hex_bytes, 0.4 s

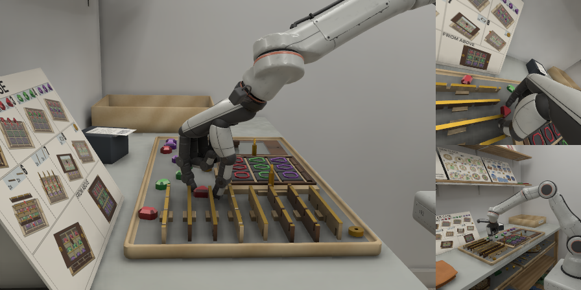R -21 295 874, -2 100 1, -84 -2 54, 22, tips 21 36 177, 21 96 178, 9 62 106, -14 57 94, -31 55 85. Base. Camera 332, 0 23 97, 100 -2 0

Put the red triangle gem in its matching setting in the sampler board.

7FF7FF810800800800F937FC8468038037BB800800800800800800800800800800800800800
